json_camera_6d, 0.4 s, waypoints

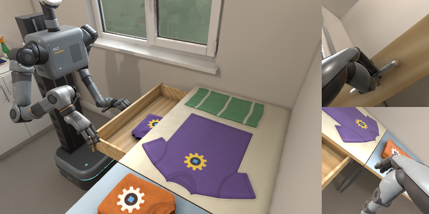R -339 137 971, 2 82 57, 84 30 -45, 96, tips 17 -13 122, 29 106 123, 6 107 125, -18 107 121. L -227 28 1484, 76 62 -16, -35 61 71, 0, tips 16 -38 122, 24 -48 124, 6 -46 121, -13 -48 120. Base. Camera 911, -2 -82 -57
{"right": {"position": [-0.339, 0.137, 0.971], "rotation": [0.543, -0.485, 0.685, 0.840, 0.299, -0.453], "gripper": 0.096, "thumb": [0.017, -0.013, 0.122], "index": [0.029, 0.106, 0.123], "middle": [0.006, 0.107, 0.125], "ring": [-0.018, 0.107, 0.121]}, "left": {"position": [-0.227, 0.028, 1.484], "rotation": [-0.543, 0.485, -0.685, -0.348, 0.613, 0.709], "gripper": 0.000, "thumb": [0.016, -0.038, 0.122], "index": [0.024, -0.048, 0.124], "middle": [0.006, -0.046, 0.121], "ring": [-0.013, -0.048, 0.120]}, "base": [0.000, 0.000, 0.000]}

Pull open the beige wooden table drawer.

{"right": {"position": [-0.340, 0.137, 0.970], "rotation": [0.543, -0.486, 0.685, 0.840, 0.298, -0.454], "gripper": 0.096, "thumb": [0.017, -0.013, 0.122], "index": [0.029, 0.106, 0.124], "middle": [0.006, 0.107, 0.125], "ring": [-0.018, 0.107, 0.121]}, "left": {"position": [-0.239, 0.023, 1.488], "rotation": [-0.542, 0.488, -0.684, -0.347, 0.611, 0.711], "gripper": 0.000, "thumb": [0.022, -0.072, 0.104], "index": [0.022, -0.030, 0.114], "middle": [0.006, -0.042, 0.119], "ring": [-0.013, -0.044, 0.118]}, "base": [0.000, 0.000, 0.000]}
